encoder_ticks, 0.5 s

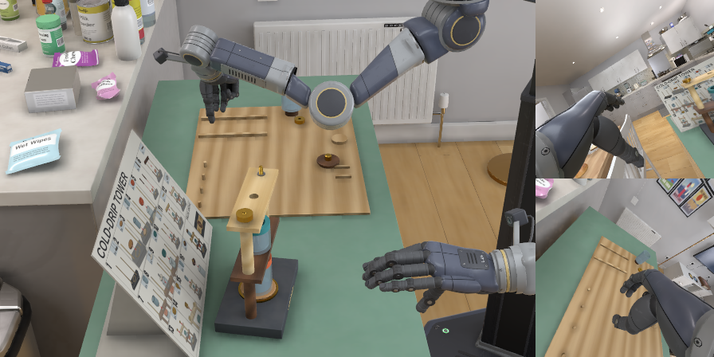R joints 44 65 40 52 -74 -102 78, 241 -707 205, 2 1 -100, -96 -28 -3, 43, tips 15 18 125, 23 76 125, 6 76 125, -10 40 66, -21 39 60. L joints 4 63 -36 38 107 -47 -67, 712 -67 289, 26 -68 -69, -43 56 -71, 96, tips 15 12 123, 21 -106 124, 4 -106 125, -13 -107 122, -28 -104 102. Torso joints 621. Base. Camera 1501 203 1013, -72 -44 -54, -50 86 -3
2546,2788,2506,2641,1206,884,2937,43,15,18,125,23,76,125,6,76,125,-10,40,66,-21,39,60,2099,2765,1640,2486,3261,1517,1285,96,15,12,123,21,-106,124,4,-106,125,-13,-107,122,-28,-104,102,621,0,0,2048

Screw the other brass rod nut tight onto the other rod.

2670,2741,2534,2679,1200,887,2975,43,15,18,125,23,76,125,6,76,125,-10,40,66,-21,39,60,2099,2766,1640,2485,3261,1517,1284,96,15,12,123,21,-106,124,4,-106,125,-13,-107,122,-28,-104,102,621,0,0,2048
